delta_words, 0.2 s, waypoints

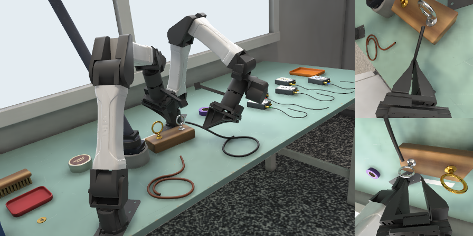R -67 420 1051, 7 93 36, -64 32 -70, 34. L 44 442 994, -53 80 -30, 39 54 75, 5. Camera 504, -4 37 93, 99 12 0

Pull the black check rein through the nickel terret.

R down 2 away 2 tipaway 1 L left 2 away 1 tipaway 0 close 5
